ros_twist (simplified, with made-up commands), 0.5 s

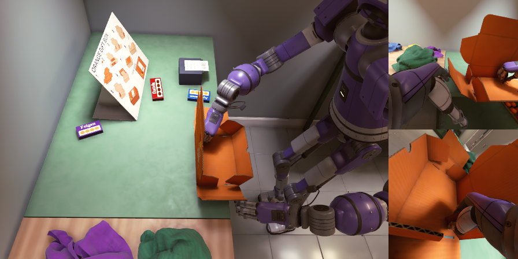R 532 -10 820, 24 -10 -97, 47 88 2, 0, tips 15 40 123, 19 52 125, 4 49 122, -12 47 120. L 420 309 878, 17 -66 -73, -99 -11 -13, 96, tips 15 12 123, 21 -111 122, 4 -106 125, -13 -106 122. Base. Camera 729 719 1773, -12 -63 -77, -99 12 6

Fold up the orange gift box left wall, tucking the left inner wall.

right_twist: {linear: {x: 0.000, y: 0.000, z: 0.000}, angular: {x: 0.00, y: 0.00, z: 0.00}}
right_gripper: {position: 0.000}
right_thumb: {thumb_x: 0.000, thumb_y: 0.000, thumb_z: 0.000}
right_index: {index_x: 0.000, index_y: 0.000, index_z: 0.000}
right_middle: {middle_x: 0.000, middle_y: 0.000, middle_z: 0.000}
right_ring: {ring_x: 0.000, ring_y: 0.000, ring_z: 0.000}
left_twist: {linear: {x: 0.007, y: -0.115, z: 0.004}, angular: {x: 0.27, y: -0.43, z: 0.44}}
left_gripper: {position: 0.096}
left_thumb: {thumb_x: 0.000, thumb_y: 0.000, thumb_z: 0.000}
left_index: {index_x: 0.000, index_y: 0.020, index_z: 0.007}
left_middle: {middle_x: 0.000, middle_y: 0.000, middle_z: 0.000}
left_ring: {ring_x: 0.000, ring_y: 0.000, ring_z: 0.000}
cmd_vel: {linear: {x: 0.000, y: 0.000}, angular: {z: 0.000}}
